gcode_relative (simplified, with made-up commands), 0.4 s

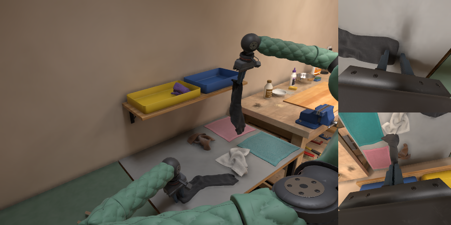R 683 -272 469, 21 0 -98, 0 100 0, 3. L 600 230 17, 1 -17 -98, -3 98 -17, 30. Camera -49 678 856, 75 -50 -43, -57 -82 -6

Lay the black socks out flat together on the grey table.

T1 G91 G1 X0.0 Y-0.6 Z-0.2 A0.0 B0.0 C0.0 S3.2
T2 G91 G1 X-0.1 Y-4.8 Z-1.5 A0.9 B-0.1 C0.0 S21.2
